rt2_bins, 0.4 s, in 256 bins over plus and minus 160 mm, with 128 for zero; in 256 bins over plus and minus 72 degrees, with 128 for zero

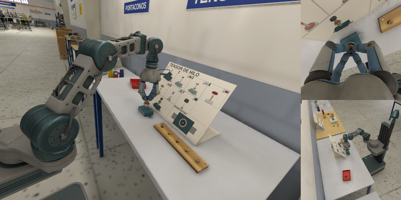R 586 -52 101, 0 0 -100, -99 -14 0, 21, tips 0 -19 156, 20 0 156, 0 21 157, -20 0 156. Base. Camera 141 -557 415, 61 66 -44, 77 -63 12

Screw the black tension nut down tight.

0 128 128 128 128 128 128 209 128 118 131 139 128 132 128 142 133 114 128 133 128 128 128
